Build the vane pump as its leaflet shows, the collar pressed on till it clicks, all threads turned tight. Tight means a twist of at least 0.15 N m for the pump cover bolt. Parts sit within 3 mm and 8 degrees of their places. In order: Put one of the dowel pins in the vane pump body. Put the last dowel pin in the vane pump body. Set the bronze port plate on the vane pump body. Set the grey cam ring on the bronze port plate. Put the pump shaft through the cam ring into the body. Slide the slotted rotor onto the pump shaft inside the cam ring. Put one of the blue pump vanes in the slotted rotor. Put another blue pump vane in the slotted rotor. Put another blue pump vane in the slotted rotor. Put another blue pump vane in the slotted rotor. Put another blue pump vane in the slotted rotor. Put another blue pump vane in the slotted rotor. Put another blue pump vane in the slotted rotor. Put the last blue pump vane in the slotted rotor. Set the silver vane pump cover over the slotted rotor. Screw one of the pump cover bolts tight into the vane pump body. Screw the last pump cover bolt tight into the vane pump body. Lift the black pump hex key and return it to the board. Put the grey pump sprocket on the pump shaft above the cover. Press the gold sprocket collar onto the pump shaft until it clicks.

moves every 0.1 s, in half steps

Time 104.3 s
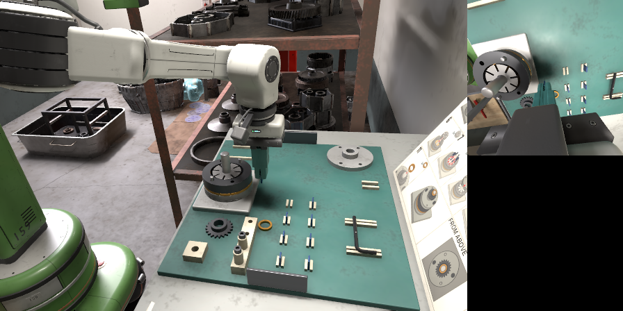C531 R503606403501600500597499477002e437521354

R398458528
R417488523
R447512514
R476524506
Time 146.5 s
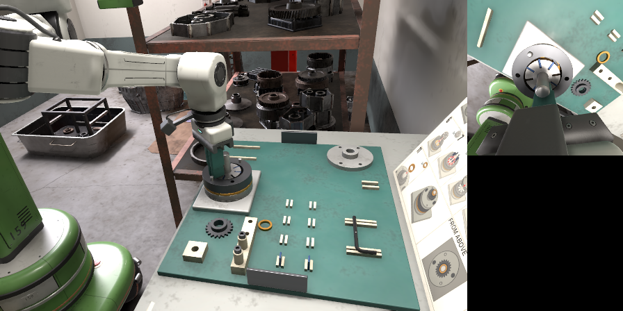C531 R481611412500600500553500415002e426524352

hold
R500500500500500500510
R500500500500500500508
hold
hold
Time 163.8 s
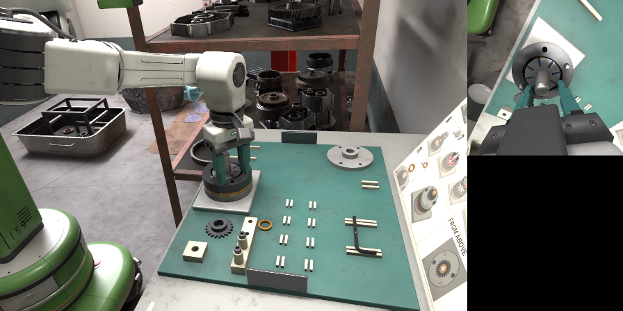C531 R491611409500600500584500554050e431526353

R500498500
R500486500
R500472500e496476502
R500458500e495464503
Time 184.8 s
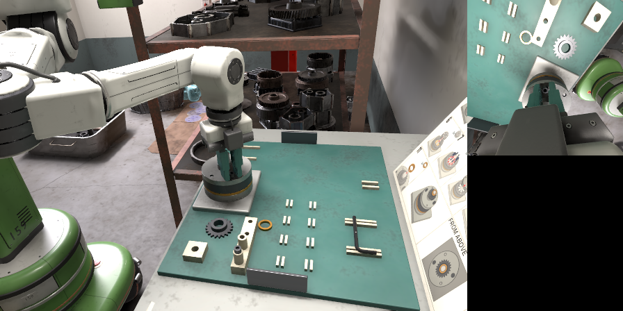C531 R490607404501600501413501450017e423540350

R500498500497376499500
R500500500500376500500e508482503
R500500500500378500500
R500498500499378498500
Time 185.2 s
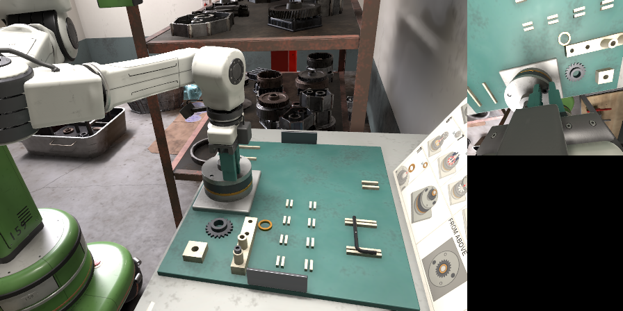C531 R490607404500600501484501401017e423536350

R499500503499376498500e503482501
R500500500499376498500
R500498500497376499500
R500496500499376498500e504484503
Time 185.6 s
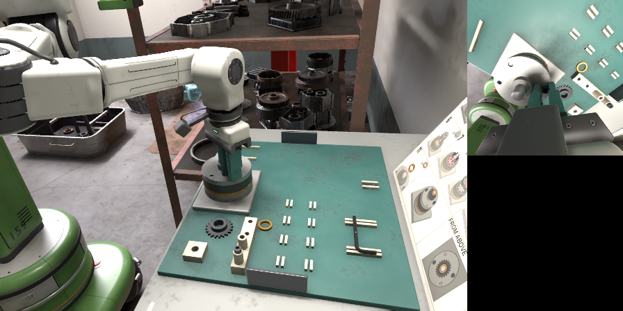C531 R490607404501600501567500426017e424533350

R500500500500376500500
R499500498500376500500e506482503
R500500500499376498500
R500498500499378498500
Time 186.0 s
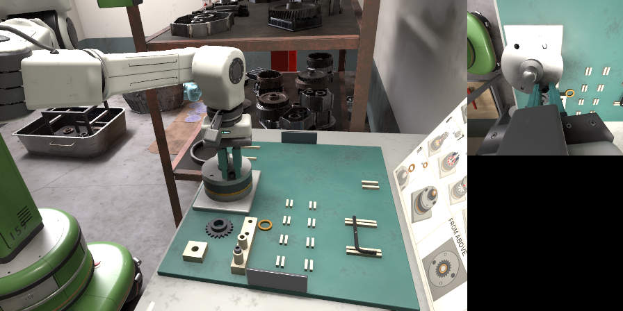C531 R490607404501600501600499506017e424530351

R498502501499378498500e501486502
R500498500499376498500
R500498500499376498500
R500498500499376498500e504486503
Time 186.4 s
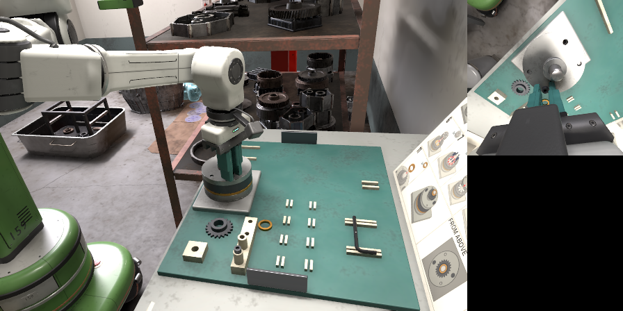C531 R490607404501600501558499582017e425527351

R500500500499376498500
R500500500499376498500
R500500500500378500500e504488503
R500498500498378501500
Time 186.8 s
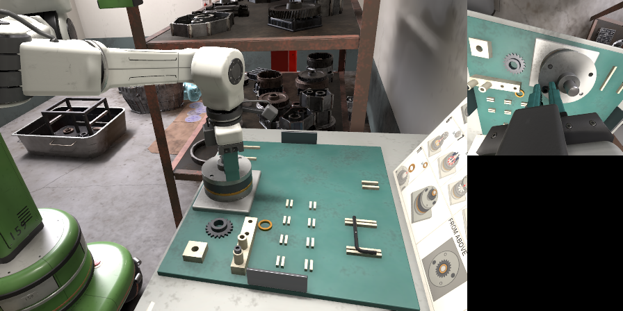C531 R490607404501600501473499596017e425525352

R500498500499404498500
R498500501499450498500
hold
R500500500500498500500
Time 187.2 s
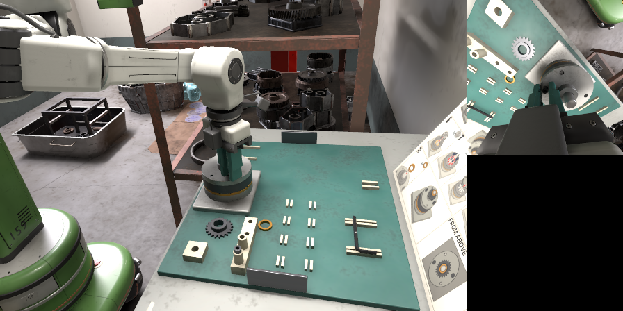C531 R490607404501600500434500575017e426524352

hold
hold
R500498500500500500483
hold
hold
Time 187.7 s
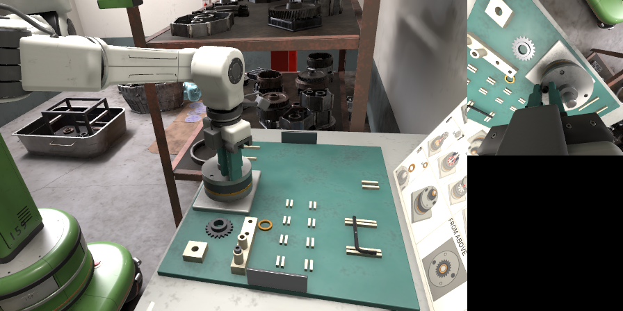C531 R490607404501600501434500575016e426524352

hold
hold
hold
R500500500500510500500
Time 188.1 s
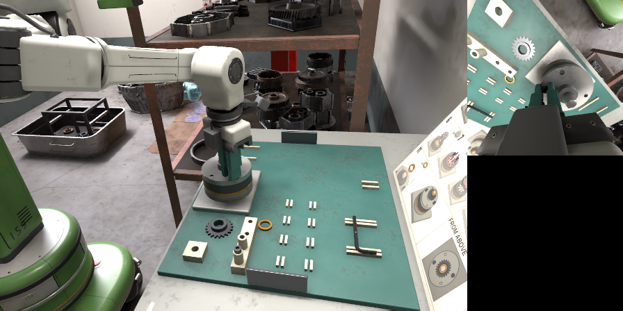C531 R490607404501600501434500575012e426524352

R500500500500550500500e500500500
R500500500501594502500
R500500500501618502500e499508498
R500500500501624502500
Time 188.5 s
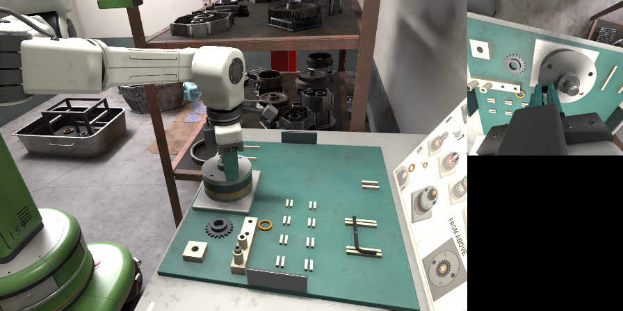C531 R490607404500600501496499600012e426525352

R500500500500624500500e496508497
R500500500500624500500
R500500500501624502500
R500500500503624501500e494514497
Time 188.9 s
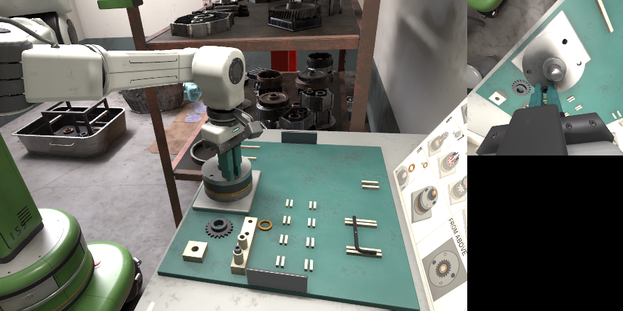C531 R490607404500600501575499566012e425528351

R500500500502624499500
R500500500500624500500
R500500500501624502500e496512497
R500500500501622502500
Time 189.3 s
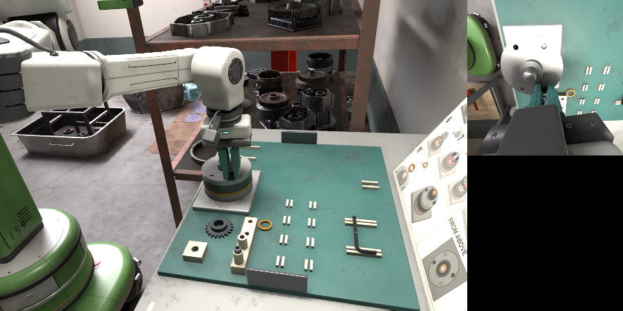C531 R490607404501600501598499482012e424531351

R500500500501622502500
R500500500501624502500e496512497
R500500500501624502500
R500500500501624502500
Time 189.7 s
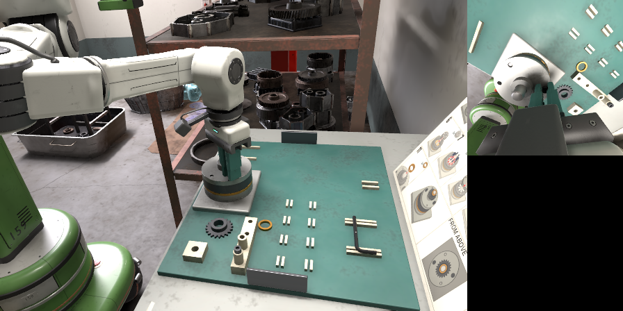C531 R490607404501600500548500412012e424533351

R500500500501624502500e499516498
R500500500501624502500
R500500500503624501500e495516498
R500500500502624499500
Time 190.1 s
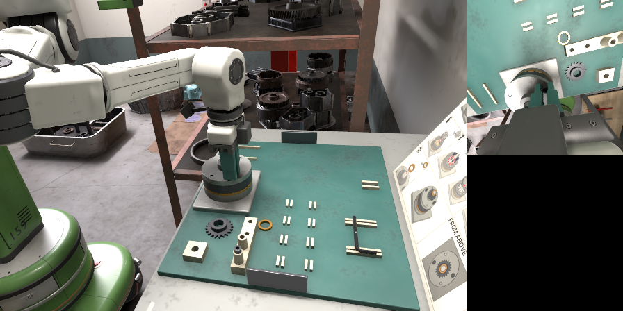C531 R490608404500600501461501408012e423537350

R500500500500624500500
R500500500501624502500e495518498
R500500500501624502500
R500500500500624500500e498516501
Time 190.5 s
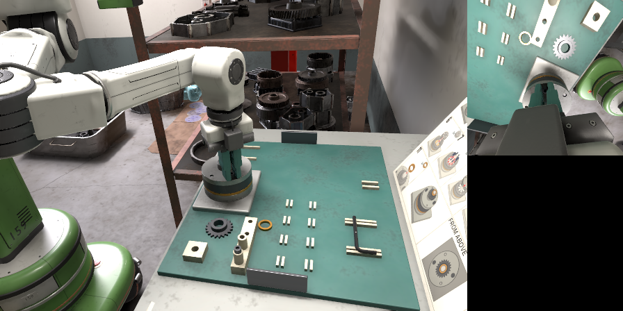C531 R490608404500600501404501473012e423541350

R500500500500624500500
R500500500500614500500e498518501
R500500500500574500500
hold
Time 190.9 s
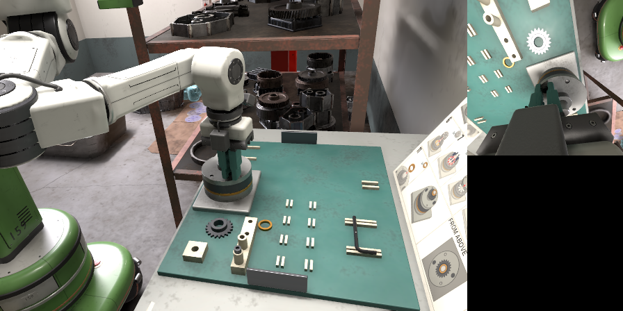C531 R490608404501600500407501537012e422544351

hold
hold
R500500500500500500510
R500500500500500500505
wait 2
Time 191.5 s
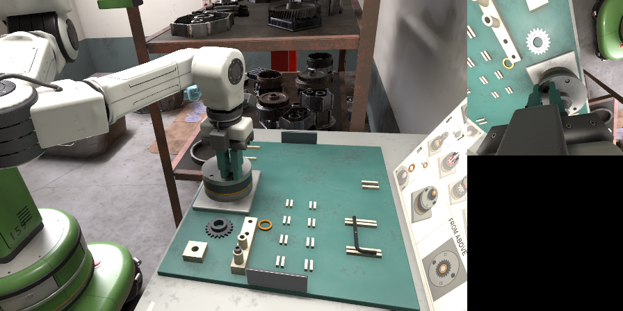C531 R490608404501600500407501538022e422544351

R500500500500474500500
R500500500500426500500e502484499
R500500500500390500500
R498498501500378500500
